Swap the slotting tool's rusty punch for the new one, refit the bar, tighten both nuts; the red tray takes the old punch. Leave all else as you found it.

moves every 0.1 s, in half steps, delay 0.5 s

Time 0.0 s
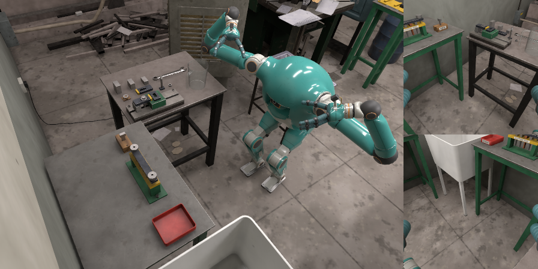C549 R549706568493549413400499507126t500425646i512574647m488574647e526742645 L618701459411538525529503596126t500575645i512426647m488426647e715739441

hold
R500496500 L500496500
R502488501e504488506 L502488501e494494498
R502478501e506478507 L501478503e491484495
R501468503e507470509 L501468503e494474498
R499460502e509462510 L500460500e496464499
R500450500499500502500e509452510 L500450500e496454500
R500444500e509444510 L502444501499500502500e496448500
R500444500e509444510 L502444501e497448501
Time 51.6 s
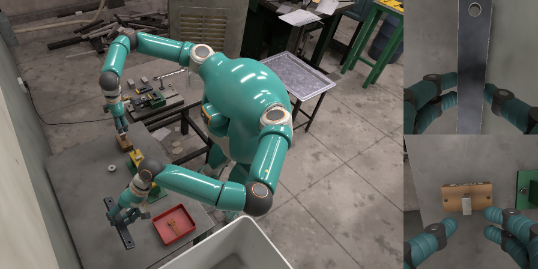C549 R429729458500600501557501418028t500477646i512522647m488522647e433671533 L450719348455585475430448451021t500519645i512481646m488481646e549677346

hold
R502516501t500501500i500499500m500499500
R504532501
R504542500
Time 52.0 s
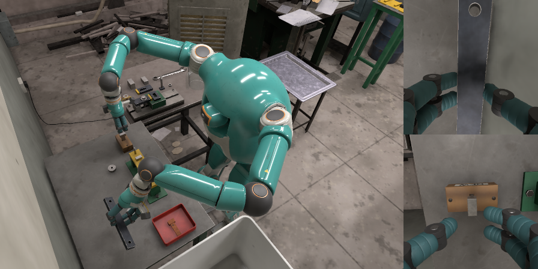C549 R429729458500600501557501418028t500477646i512522647m488522647e433670533 L450719348455586475430448451021t500519645i512481646m488481646e549677346

R503542499500502500500t500505500i500496500m500495500
R502536501t500506500i500495500m500494500
R499524502t500506500i500495500 Lt500469485i500529485
R501514503t500506500i500495500m500494500
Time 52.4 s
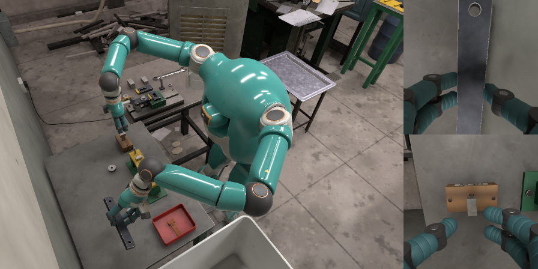C549 R429731458500600501557501418027t500477646i512521647m488521647e433671533 L450719348455585475430448451021t500519645i512481646m488481646e549677346

Rt500506500i500495500m500494500
R500500500t500506500i500495500m500494500
Rt500501500i500495500m500499500
Rt500506497i500496498m500495498
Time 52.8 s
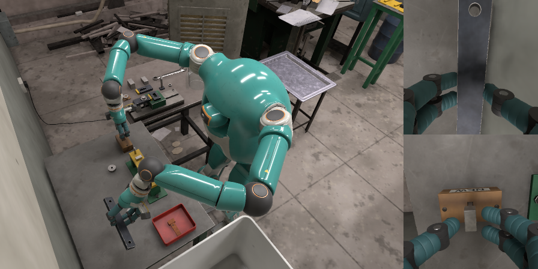C549 R430740458501600501556501417018t500482646i512518647m488517647e432675533 L450719348455586475430448451021t500519645i512481646m488481646e549677346

Rt500512494i500492496m500490495
Rt500518491i500489495m500486494
Rm500487494
R500496500i500488495
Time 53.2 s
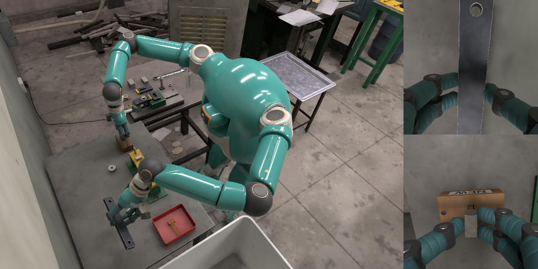C549 R430741458501600501556501417010t500486647i512514647m488513648e432675533 L450719348455585475430448451021t500520645i512482646m488482646e549677346

R500484500t500516493
R500470500
R500458500
R500448500
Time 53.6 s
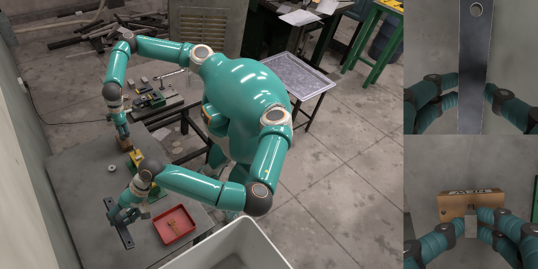C549 R430741458501600501556501417008t500487645i512513646m488512647e432675533 L450719348455586475430448451021t500520645i512482646m488482646e549677346

R500434500
R503424499e506464496
R504412495e506458489
R509406488e505460481
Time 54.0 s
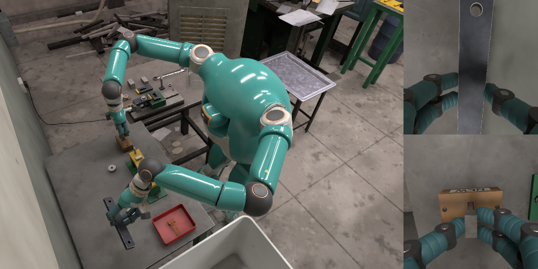C549 R430736458501600501556501417008t500488645i512513646m488512647e433673533 L450719348455585475430448451021t500520645i512482646m488482646e549677346

R519424473501500498500e501474468
R529444456e500476453
R542470439
R551488425
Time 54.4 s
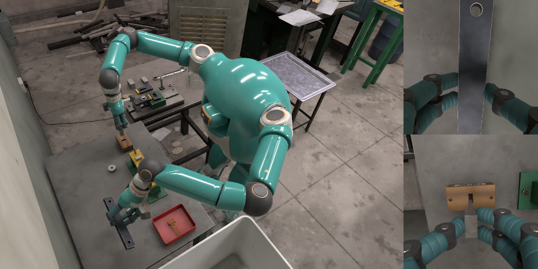C549 R430721458500600501556501417008t500488645i512513646m488512647e434666532 L450719348455585475430448451021t500520645i512482646m488482646e549677346

R557498417
R558500415
R558500415e516492412
R556502419e521492416
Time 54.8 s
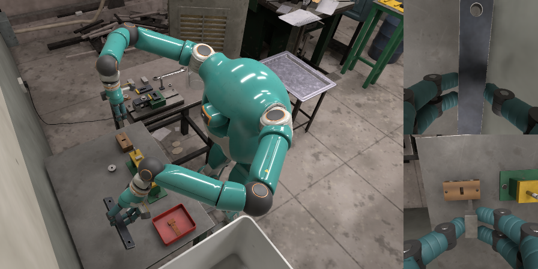C549 R435706450501600501556501417008t500488645i512513646m488512647e434661522 L450719348455586475430448451021t500520645i512482646m488482646e549677346

R548508430e520498429
R538518444
R524524464
R513532483
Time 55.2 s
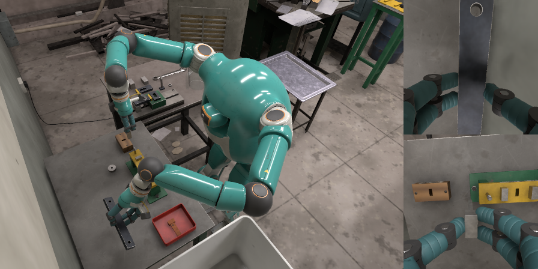C549 R447706432500600502556501417008t500488645i512513646m488512647e436660502 L450719348455586475430448451021t500520645i512482646m488482646e549677346

R504534495
R503532499
R502518501
hold
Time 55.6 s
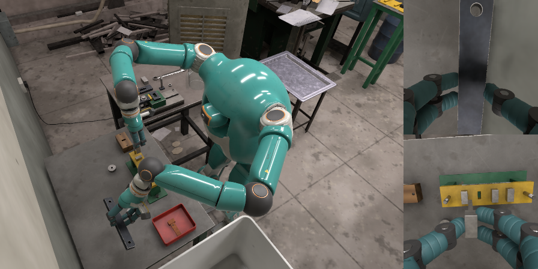C549 R457709417500600502556501417008t500488645i512513646m488512647e440661489 L450719348455586475430448451021t500520645i512482646m488482646e549677346

hold
hold
hold
R499506502498496499500
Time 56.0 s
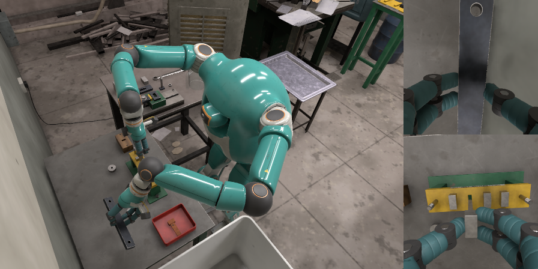C549 R458716417500600502556501417008t500488645i512513646m488512647e439664489 L450719348455586475430448451021t500520645i512482646m488482646e549677346

R499514502498494499500
R497516501498496499500
R499514502498496499500
R499512502
R499510502 Lt500467483i500527486
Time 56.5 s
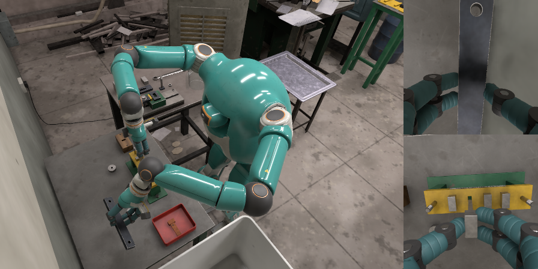C549 R458716417500600501556501417008t500488645i512513646m488512647e439664489 L450719348455585475430448451021t500520645i512482646m488482646e549677346

hold
hold
hold
hold
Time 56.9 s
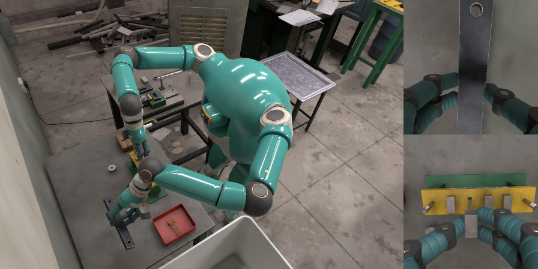C549 R457719417501600500559499420008t500488645i512513646m488512647e438667490 L450719348455586475430448451021t500520645i512482646m488482646e549677346

R502504501
R503508499
R503510499
R500508500
hold
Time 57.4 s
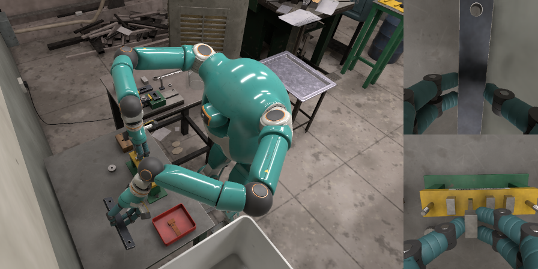C549 R457720417501600500559499420008t500488645i512513646m488512647e438667490 L450719348455586475430448451021t500520645i512482646m488482646e549677346

hold
R500500500
hold
R502502501
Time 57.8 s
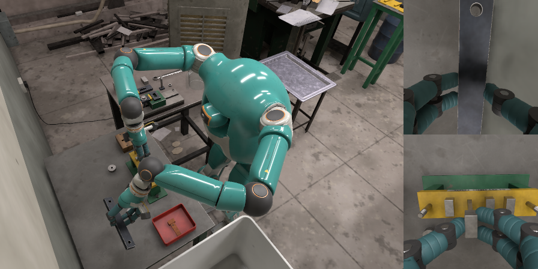C549 R457722417501600500559499420008t500488645i512513646m488512647e438668490 L450719348455586475430448451021t500520645i512482646m488482646e549677346

R502510501
R499520502
R499528502
R500530500e500508500
R502528501
R502524501t500512495i500491496m500490496
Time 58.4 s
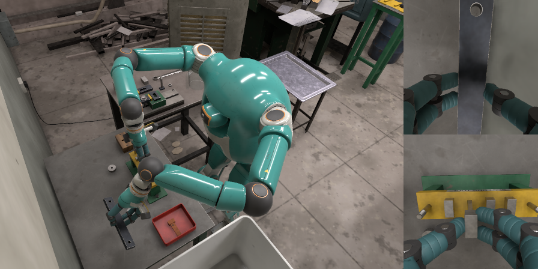C549 R457724417501600500559499420008t500488645i512513646m488512647e437669490 L450719348455585475430448451021t500520645i512482646m488482646e549677346

R499522502t500504499i500497499m500497499
R500514500t500499500i500501500m500501500
Rt500498500i500502500m500502500
R502502501t500498500i500503500m500502500
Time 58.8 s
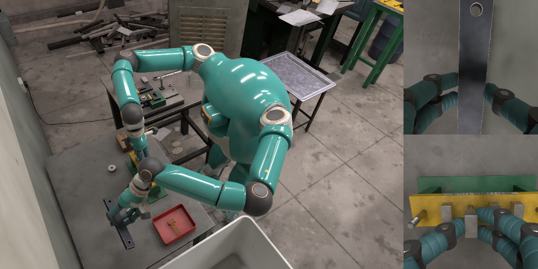C549 R457730417501600500559499420008t500488645i512513646m488512647e437671490 L450719348455585475430448451021t500520645i512482646m488482646e549676346

Ri500502500m500502500
hold
Rt500499499m500502500
Rt500498499i500502500
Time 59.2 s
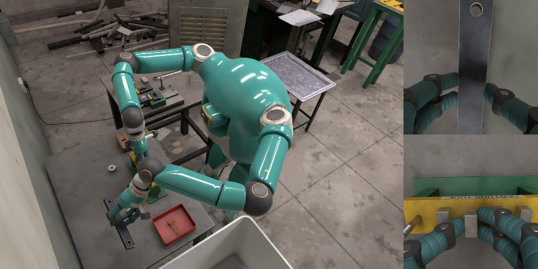C549 R457733417501600500559499420011t500486646i512514647m488513647e437673490 L450719348455586475430448451021t500520645i512482646m488482646e549677346

R500498500m500503500
R500484500t500498500
R500466500 L501496503
R497452501500496500500i500499500 L504494518501500498500
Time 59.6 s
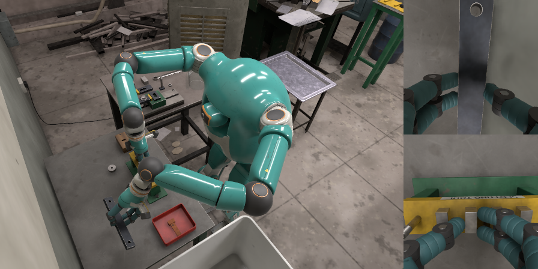C549 R457733417501600500560499420012t500485645i512515646m488514647e437673490 L450719348455586475430448451021t500520645i512482646m488482646e549677346

R493446502500490500500t500494501i500504500m500505500 L505494538503500493500
R482456504500476500500t500486501i500513500m500513500 L507492567507500486500
R467472503499458502500m500513500 L509490589511500481500
R454484504499444502500 L511490602512500479500
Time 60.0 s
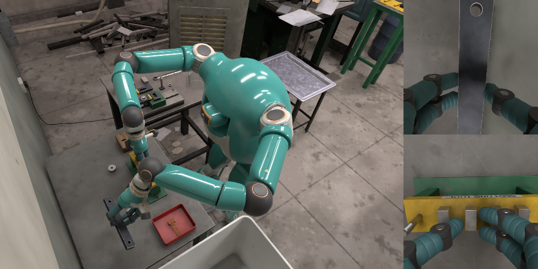C549 R457730417501600500560499420016t500483645i512517646m488516647e437671490 L450719348455586475430448451021t500520645i512482646m488482646e549677346

R447492506500434500500 L511490607512500479500
R447496506500430500500e497500507 L513490607513500477500i500527488e447482533
R447494504499428502500 L514490606513500477500e445482537
R447492506499428502500 L512490605515498478500e444488541
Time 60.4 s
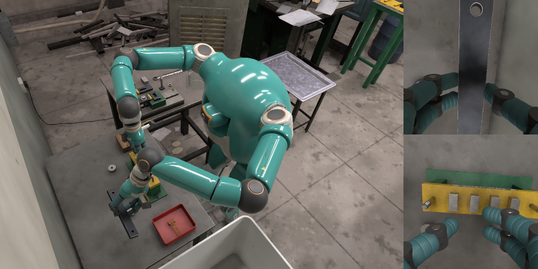C549 R453720417501600500574499432036t500473646i512525646m488526647e437668491 L452718362463591480425458449021t500520645i512482646m488482646e543675349

R445494505499430502500 L511490607515498478500
R445496505499430502500 L510490604512500479500
R449496500497430501500 L510494604514504480500i500528486m500524488
R458510499497436501500m500498500 L508502582512506485500t500464481i500531485m500520490
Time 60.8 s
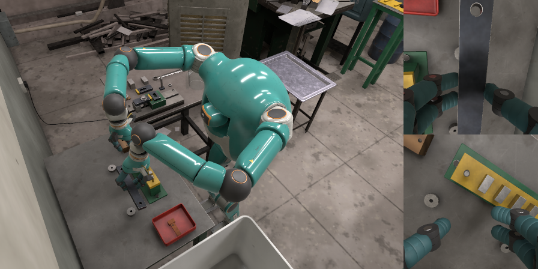C549 R442719418501600501597499477043t500469646i512530646m488530647e437668492 L455717385479597488419476446021t500520645i512482646m488482646e532672356

R467528498497442501500m500492499 L507512556507508492500t500461480m500516492
R479550499500450500500e497522501 L503526531503508497500t500460479
R486570508500458500500m500497500e494530511 L500534504t500463480i500528487m500521490
R494582511500462500500e492540516 L501528498503502499500
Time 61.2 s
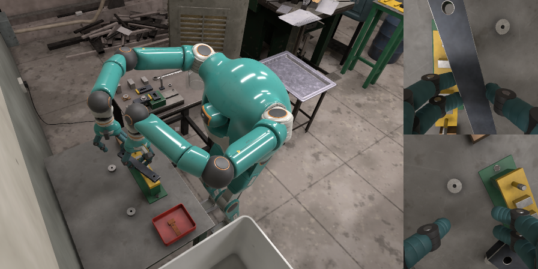C549 R428718420500600502593499537048t500469646i512530646m488539647e436670493 L458716408497600498419496441025t500525647i512478647m488488644e521671366

R498584512499464502500m500501500e493542514 L500516500
R500568511500474500500e496534511 L500508500500502500500
R500542506500482500500 L500500500
R500522504
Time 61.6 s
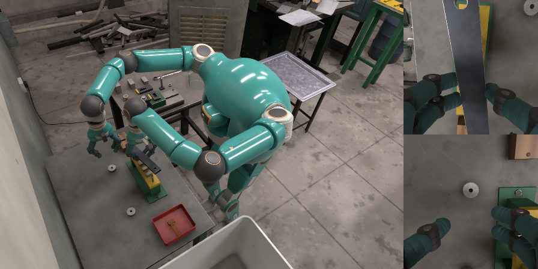C549 R424728421500600502576499565043t500469646i512530646m488529646e435675494 L458721414500600500417500444022t500522646i512481646m488485644e517674369

hold
hold
hold
hold
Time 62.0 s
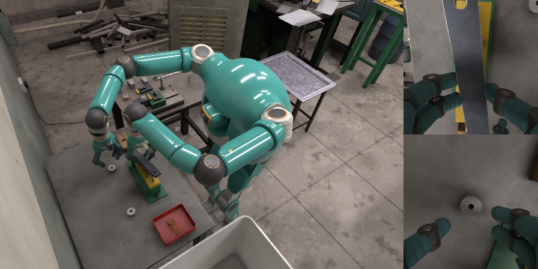C549 R424743423500600502560499580043t500469646i512530646m488530647e434682496 L458724414500600501417500445022t500522646i512481646m488485644e518676368

L500496500500498500500
R501498498
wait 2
Lm500521491
hold
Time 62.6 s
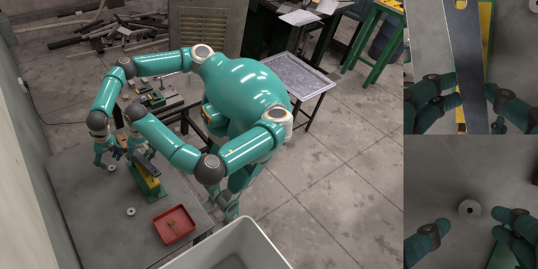C549 R424744423500600502560498580043t500469646i512530646m488530647e434683496 L458724414500600501417500445022t500522646i512481646m488485644e518676368

hold
L502492501500504500500
L502488501502506501500
L499490502503512503500
L499496502505516504500
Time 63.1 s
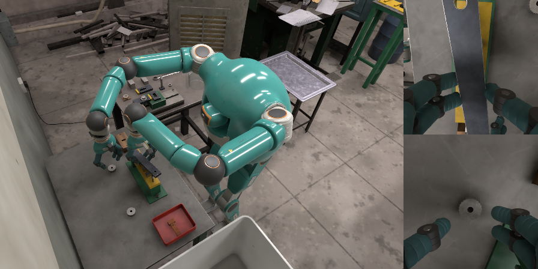C549 R424744423500600502560498580043t500469646i512530646m488530647e434683496 L458724414500600501417500444022t500522646i512481646m488485644e518676368

L499500502506516502500
L499500504506516502500
L499500504503512503500
L501500503502506501500
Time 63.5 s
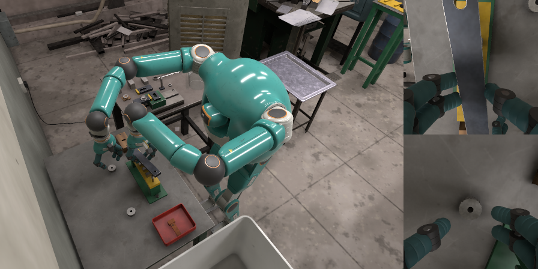C549 R424744423500600502560498580043t500469646i512530646m488530647e434683496 L458723414499600502415500447022t500522646i512481646m488484645e518675368

hold
L500498500
Li500529486m500520492
hold
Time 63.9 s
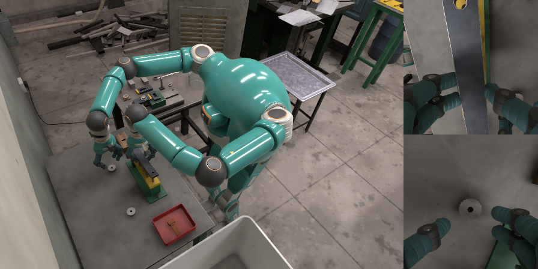C549 R424744423500600502560498580043t500469646i512530646m488530647e434683496 L458723415497600506409500458022t500522646i512481646m488484645e519677367

hold
L500500500
L500504500501500503500
L502508501
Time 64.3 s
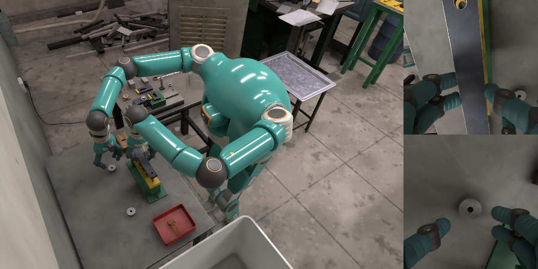C549 R424744423500600502560498580043t500469646i512530646m488530647e434683496 L458724415497600507409501459022t500522646i512481646m488484645e519677367

L502508501
L500508500
L500506500
hold
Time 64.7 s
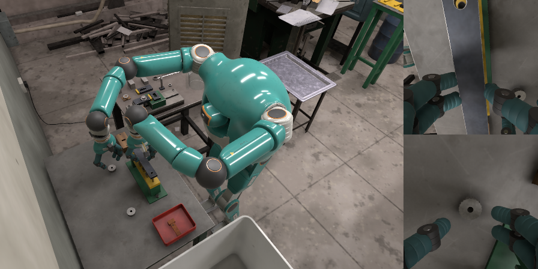C549 R424744423500600502560498580043t500469646i512530646m488530647e434683496 L458724415497600507409500459022t500521646i512480646m488484645e519678366

hold
hold
L500502500502500501500
L500506500
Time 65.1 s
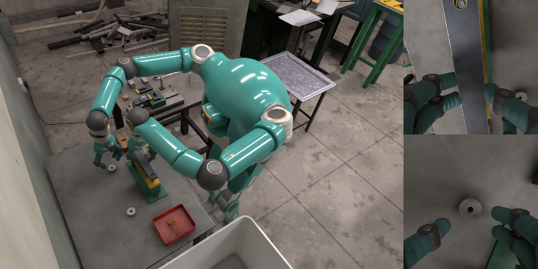C549 R424744423500600502560498580043t500469646i512530646m488530647e434683496 L458727415496600507409500459022t500521646i512480646m488484645e519679366

L501508498502500501500
L500510500
L500512500
L502514501
hold
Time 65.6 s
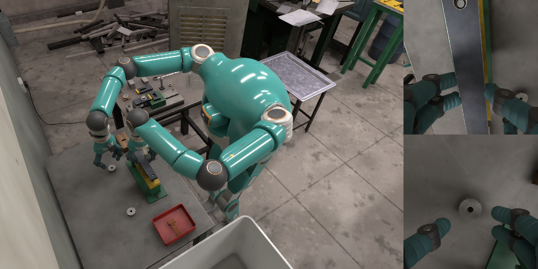C549 R424744423500600502560498580043t500469646i512530646m488530647e434683496 L458728415496600508409500459022t500521646i512480646m488484645e520680366

L500498500
L500498500
hold
L500500500t500472486i500523490m500516494
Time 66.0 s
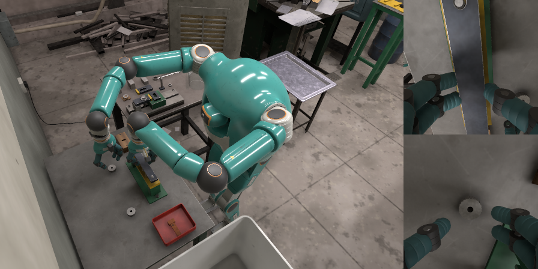C549 R424744423500600502560498580043t500469646i512530646m488530647e434683496 L458731415496600509409500459022t500521646i512480646m488484645e520682365

Lt500490497i500508498m500505499
Lt500501500i500499500m500499500
Lt500502500i500498500m500498500
Lt500503500i500497500m500497500
Lt500503500i500497500m500496500
Lt500508500i500492500m500490501
Lt500507500i500494500m500490501
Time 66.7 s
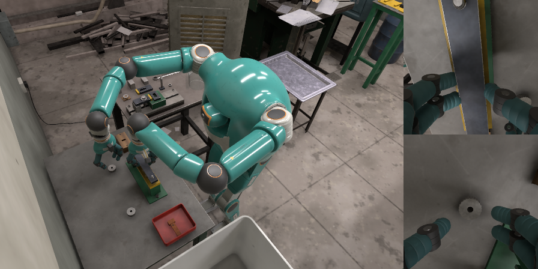C549 R424744423500600502560498580043t500469646i512530646m488530647e434683496 L458731415496600509409500459025t500523646i512479647m488482646e520682365

Lt500505500i500495500
hold
Lt500500499
hold
L500496500m500499500
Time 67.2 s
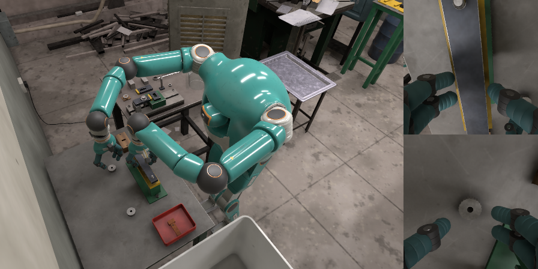C549 R424744423500600502560498580043t500469646i512530646m488530647e434683496 L458731415496600509409500459039t500530646i512472647m488474646e520682365

L500484500
L500470500500498500500
L498458495500496500500
L495452485500494500500
L489460460499482497500
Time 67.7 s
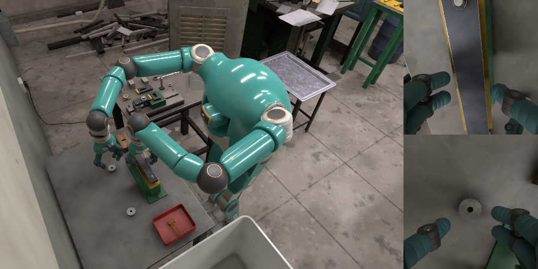C549 R424744423500600502560498580043t500469646i512530646m488530647e434683496 L458731415496600509409500459043t500531645i512470647m488471646e520682365

L480472433497470497500
L475482414496460494500
L473490402494456493500
L473492400493456495500
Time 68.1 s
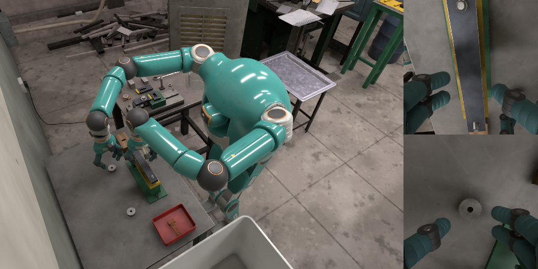C549 R424744423500600502560499580043t500469646i512530646m488530647e434683496 L458723413496600509410500457044t500531645i512470647m488470646e520677365

L474498405493456497500
L480514422494460498500
L488534442496468499500
L495554462496476500500
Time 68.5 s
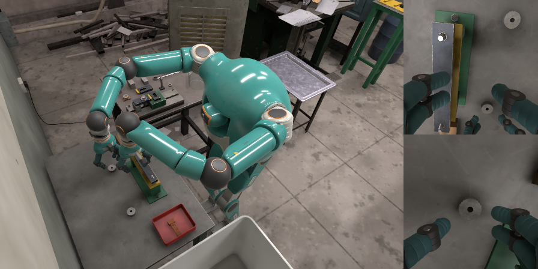C549 R424744423500600502560498580043t500469646i512530646m488530647e434683496 L453718396498600505425502433044t500531645i512470647m488470646e522674364

L501570479497480501500
L506578489500484500500
L507578494500486500500
L505562498500490500500
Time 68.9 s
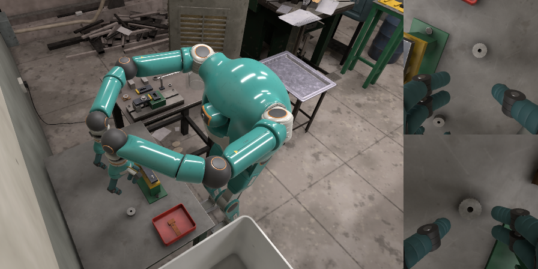C549 R424744423500600502560498580043t500469646i512530646m488530647e434683496 L448721378500600502448501414044t500531645i512470647m488470646e521674364

L504542500500494500500
L503520499
hold
hold
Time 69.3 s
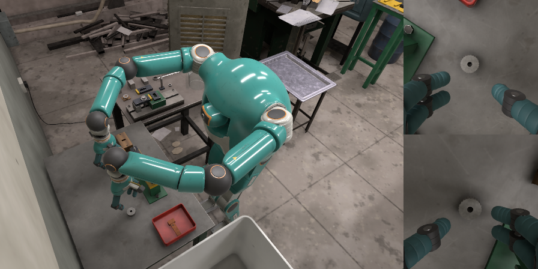C549 R424744423500600502560498580043t500469646i512530646m488530647e434683496 L449738375500600501460500408044t500531645i512470647m488470646e523682362

R499518502 L502518501
R497534501 L501536503
R498542499 L499542502
R500538500t500505500i500496500m500496500 L499536502t500497500i500504500m500504500
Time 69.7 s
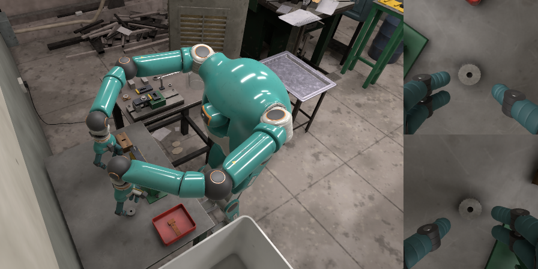C549 R424744423500600502560499580043t500469646i512530646m488530647e434683496 L450743375500600501463500407044t500531645i512470647m488470646e524685362

R500532500t500506500m500495500 L501532503t500496500i500505500m500505500
R500524500i500496500 L499526502t500496500
R500514500t500506500i500496500m500495500 L500514500t500496500i500505500m500505500
Rt500506500i500496500m500495500 Lt500496500i500505500m500505500
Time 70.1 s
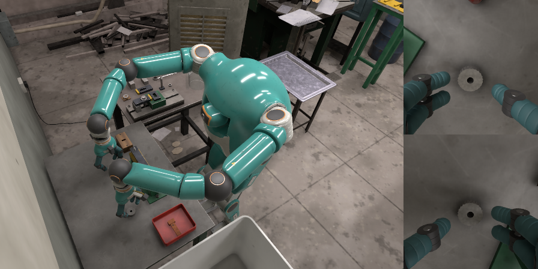C549 R423751423500600502560498580043t500469646i512530646m488530647e434686496 L450750375500600501463500407044t500531645i512470647m488470646e524688362

Rt500506500i500496500m500495500 Lt500496500i500505500m500505500
Rt500506499i500496500m500495500 Lt500496500i500505500m500505500
Rt500501499i500496500m500499500 Lt500496500i500505500m500505500
Ri500496501 Lt500501500i500505500m500505500
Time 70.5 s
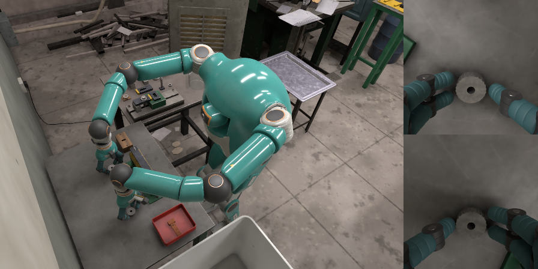C549 R423755423500600502560498580033t500476646i512526646m488525646e435689496 L450755375500600501463501407035t500527645i512475647m488475646e523691362

Rt500506498i500498499m500496498 Lt500497499i500503499m500502499
Rt500516494i500492497m500489496 Lt500488496i500509497m500508497
R500498500t500519493i500489496m500487496 L498498499t500478491i500514494m500514494
R500484500m500487496 L498484499t500476490i500516493m500516493
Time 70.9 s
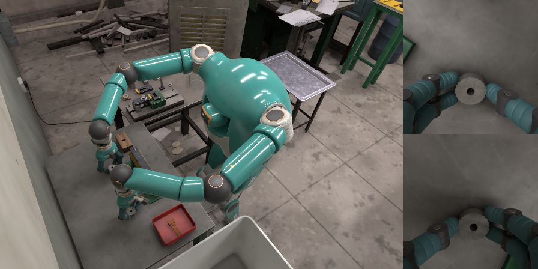C549 R423755423500600502560498580025t500480646i512522646m488522647e435689496 L450755375500600501463500407026t500523645i512480647m488480647e524691362

R500468500i500488496 L500466500i500517493m500517493
R500448500m500486496 L500444500t500478491
R503432499t500517493 L500428500m500517494
R501414498t500519492i500485495m500484495e500452500 L500410500
